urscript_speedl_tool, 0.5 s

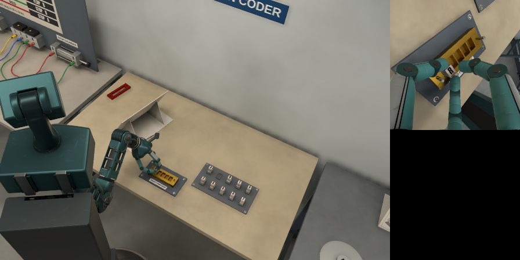R -94 1285 868, 56 76 -32, -11 -32 -94, 22, tips 0 -22 152, 13 8 149, -18 10 152. Base. Camera 1343, 5 76 65, 100 -7 0

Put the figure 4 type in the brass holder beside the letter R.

speedl(in_tool([0.141, 0.049, 0.040, 0.00, 0.00, 0.00]), a=5)
rq_move(176)
set_thumb([0.000, -0.012, 0.001])
set_index([0.019, 0.009, 0.005])
set_middle([-0.010, 0.007, 0.001])
set_base([0.000, 0.000, 0.000])
